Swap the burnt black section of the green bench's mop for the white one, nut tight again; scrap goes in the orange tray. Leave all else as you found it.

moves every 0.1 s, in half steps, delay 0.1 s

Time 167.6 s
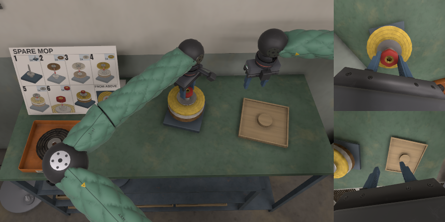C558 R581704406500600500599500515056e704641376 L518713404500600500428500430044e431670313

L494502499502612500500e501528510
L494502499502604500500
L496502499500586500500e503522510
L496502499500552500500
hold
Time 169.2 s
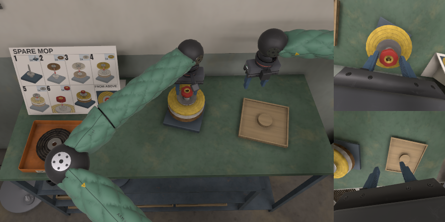C558 R581704406500600500599500515056e704641376 L517713404500600500400500493057e431674314

L498494498500384500500e508478501
L500494498500386500500
L500494498502386500500
L501498496500386500500e508486503
L499498496500384500500
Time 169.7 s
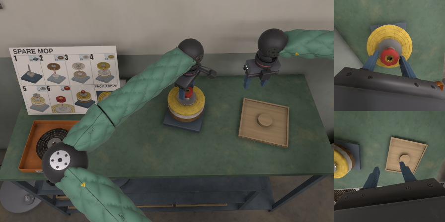C558 R581704406500600500599500515056e704641376 L517713404500600500454500411057e431668312

L498496498500384500500e510478501
L498496498500386500500
L500496498500384500500e510478501
L500498498500386500500
L498496498500388500500e510478501
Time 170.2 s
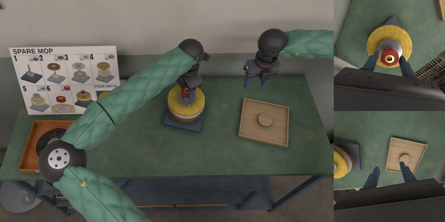C558 R581704406500600500599500515056e704641376 L517713404500600500555500416057e433661310

L499498496500386500500
L499496496500386500500e510476499
L498498498500384500500
L498496498502386500500e514476502
L500496498502384500500e516472500
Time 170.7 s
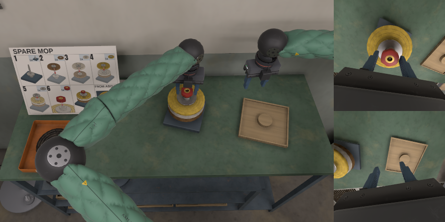C558 R581704406500600500599500515056e704641376 L517713404500600500600500504057e435653309

L500496498500384500500
L501498496500388500500e518472502
L498498498500386500500
L498494498502384500500e520468501
L498498498502394500500
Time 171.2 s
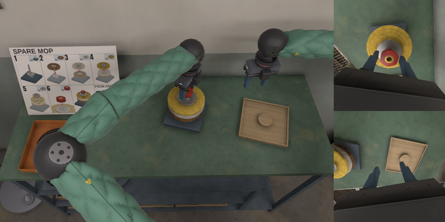C558 R581704406500600500599500515056e704641376 L518713404500600500546501589057e438644307

L499496496500406500500e520474503
L498498498500432498500
L500496498500466500500
hold
hold
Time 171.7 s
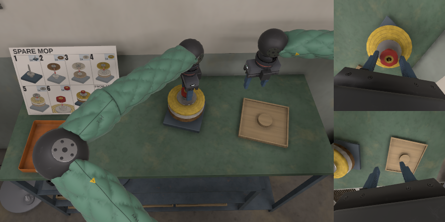C558 R581704406500600500599500515056e704641376 L517713404500600500477500597057e441637305

L498496498502502500460
L498496498502500500460
L499496496500500500460
L498498498500500498460
L498498498500500500490
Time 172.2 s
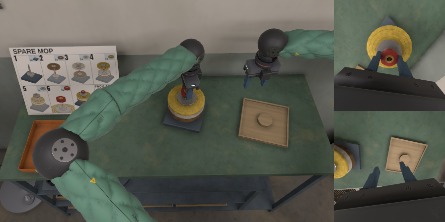C558 R581704406500600500599500515056e704641376 L517713404499600500477500597044e441637305

L498498498500500500490
L500498498500518500490
L500498498500550500500e496526516
L500498498500582498500
L498498498500604500500e487544518
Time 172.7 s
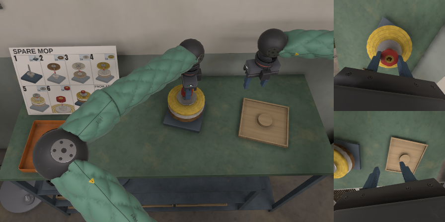C558 R581704406500600500599500515056e704641376 L517713404500600500501500600044e441638305

L498498498500610500500
L498498498500614500500e489546521
L498498498500616500500
L498498498498616500500e491544519
L498498498498616500500
